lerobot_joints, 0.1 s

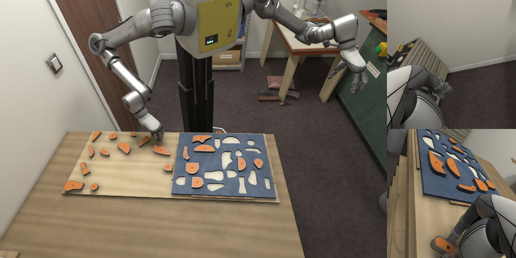R joints -57 47 -2 134 36 -31 -6, 194 -423 912, 0 0 -100, 94 34 0, 5, tips 16 35 134, 17 66 136, 7 47 80, -10 43 71. L joints 23 54 -17 128 40 -91 45, 582 340 1162, 0 0 -100, -100 0 0, 104, tips 9 10 133, 25 -112 135, 6 -113 135, -11 -113 131. Torso joints 915. Base. Camera 892 -568 1737, -58 30 -75, 51 86 -6
{"right_j1.pos": -56.8, "right_j2.pos": 47.1, "right_j3.pos": -1.6, "right_j4.pos": 133.6, "right_j5.pos": 36.5, "right_j6.pos": -30.8, "right_j7.pos": -6.3, "right_grip.pos": 5, "right_thumb_x.pos": 15.9, "right_thumb_y.pos": 34.7, "right_thumb_z.pos": 134.3, "right_index_x.pos": 16.7, "right_index_y.pos": 65.8, "right_index_z.pos": 135.7, "right_middle_x.pos": 7.0, "right_middle_y.pos": 46.9, "right_middle_z.pos": 80.2, "right_ring_x.pos": -10.5, "right_ring_y.pos": 43.2, "right_ring_z.pos": 71.5, "left_j1.pos": 22.8, "left_j2.pos": 53.8, "left_j3.pos": -16.8, "left_j4.pos": 128.4, "left_j5.pos": 40.0, "left_j6.pos": -90.9, "left_j7.pos": 45.5, "left_grip.pos": 100, "left_thumb_x.pos": 8.8, "left_thumb_y.pos": 9.9, "left_thumb_z.pos": 133.1, "left_index_x.pos": 24.9, "left_index_y.pos": -112.5, "left_index_z.pos": 134.8, "left_middle_x.pos": 6.5, "left_middle_y.pos": -112.5, "left_middle_z.pos": 135.3, "left_ring_x.pos": -11.4, "left_ring_y.pos": -113.3, "left_ring_z.pos": 131.3, "t1.pos": 915.4, "forward.pos": 0.0, "left.pos": 0.0, "turn_left.pos": 0.0}

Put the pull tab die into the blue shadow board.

{"right_j1.pos": -56.8, "right_j2.pos": 47.1, "right_j3.pos": -1.6, "right_j4.pos": 133.6, "right_j5.pos": 36.5, "right_j6.pos": -30.8, "right_j7.pos": -6.3, "right_grip.pos": 0, "right_thumb_x.pos": 15.9, "right_thumb_y.pos": 40.4, "right_thumb_z.pos": 132.0, "right_index_x.pos": 17.6, "right_index_y.pos": 59.4, "right_index_z.pos": 133.5, "right_middle_x.pos": 7.0, "right_middle_y.pos": 46.9, "right_middle_z.pos": 76.3, "right_ring_x.pos": -10.5, "right_ring_y.pos": 43.2, "right_ring_z.pos": 68.6, "left_j1.pos": 22.8, "left_j2.pos": 53.8, "left_j3.pos": -16.8, "left_j4.pos": 128.4, "left_j5.pos": 40.0, "left_j6.pos": -90.9, "left_j7.pos": 45.5, "left_grip.pos": 100, "left_thumb_x.pos": 8.8, "left_thumb_y.pos": 9.9, "left_thumb_z.pos": 133.1, "left_index_x.pos": 24.9, "left_index_y.pos": -112.5, "left_index_z.pos": 134.8, "left_middle_x.pos": 6.5, "left_middle_y.pos": -112.5, "left_middle_z.pos": 135.3, "left_ring_x.pos": -11.4, "left_ring_y.pos": -113.3, "left_ring_z.pos": 131.3, "t1.pos": 915.4, "forward.pos": 0.0, "left.pos": 0.0, "turn_left.pos": 0.0}
